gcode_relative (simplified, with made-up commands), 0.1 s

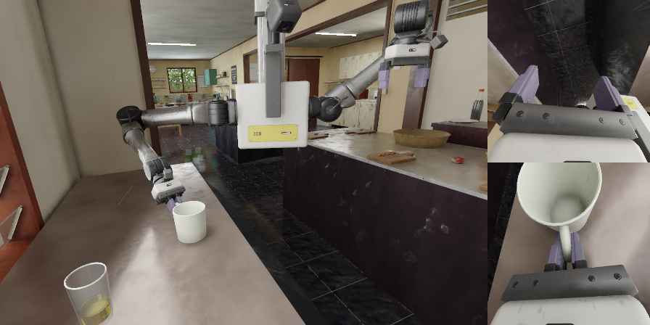R 388 -342 65, 49 51 -70, 72 -70 0, 11. L 353 358 444, 0 0 -100, 0 -100 0, 94. Base. Camera 1119 -77 445, -96 -5 -29, -4 100 -4

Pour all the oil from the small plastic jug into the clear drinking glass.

T1 G91 G1 X-0.1 Y0.2 Z-1.0 A0.0 B0.0 C0.0 S0.1
